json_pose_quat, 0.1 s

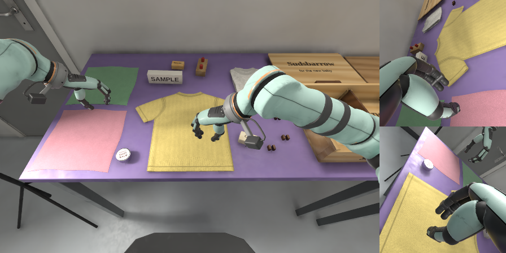R 402 -45 130, 0 0 -100, 36 93 0, 23, tips 12 21 104, 17 57 106, 4 57 105. L 520 278 129, -1 0 -100, -55 83 1, 31, tips 13 -17 104, 17 -61 105, 4 -61 106. Base. Head 0 45. Camera 152 1 516, 59 0 -81, 0 -100 0
{"right": {"position": [0.402, -0.045, 0.130], "rotation": [0.002, 0.181, 0.983, 0.001], "gripper": 0.023, "thumb": [0.012, 0.021, 0.104], "index": [0.017, 0.057, 0.106], "middle": [0.004, 0.057, 0.105]}, "left": {"position": [0.520, 0.278, 0.129], "rotation": [0.004, 0.289, -0.957, -0.003], "gripper": 0.031, "thumb": [0.013, -0.017, 0.104], "index": [0.017, -0.061, 0.105], "middle": [0.004, -0.061, 0.106]}, "base": [0.000, 0.000, 0.000], "head": [0.000, 0.786]}

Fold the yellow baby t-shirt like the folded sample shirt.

{"right": {"position": [0.394, -0.008, 0.119], "rotation": [0.001, 0.129, 0.992, 0.001], "thumb": [0.012, 0.022, 0.105]}, "left": {"position": [0.540, 0.254, 0.116], "rotation": [0.000, 0.260, -0.966, -0.001], "thumb": [0.012, -0.017, 0.104], "index": [0.017, -0.061, 0.106], "middle": [0.004, -0.060, 0.106]}, "head": [0.001, 0.785]}
